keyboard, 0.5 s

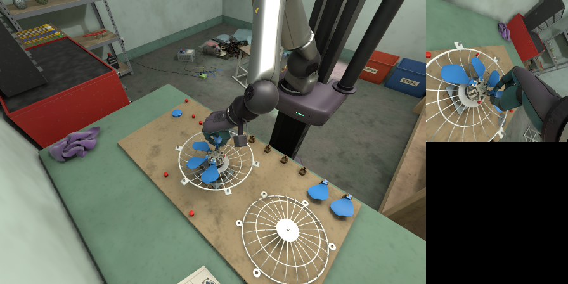R -3 475 407, 5 99 15, -97 1 26, 4, tips 15 31 124, 16 56 125, 7 44 66, -10 42 59, -21 41 53. Base. Camera 626, -2 76 65, 100 3 0

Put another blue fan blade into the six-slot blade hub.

> f6 x4
